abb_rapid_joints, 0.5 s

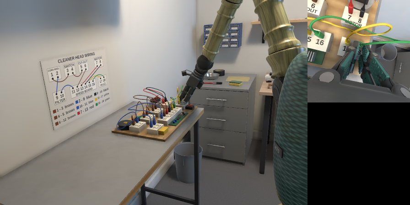R joints 170 22 -53 129 81 -12 -112, 447 -681 73, 46 -19 -87, -40 -92 -1, 11. Torso joints 476. Camera 500 701 499, 9 -95 -31, -100 -7 -6
MoveAbsJ [169.9,22.3,-53.3,129.0,80.7,-12.0,-111.7], vmax, fine, tool0;
g_MoveTo 10.8;
Set_torso [475.7];

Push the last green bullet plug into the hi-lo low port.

MoveAbsJ [164.3,16.8,-55.4,128.7,80.5,-19.4,-108.3], vmax, fine, tool0;
g_MoveTo 0.0;
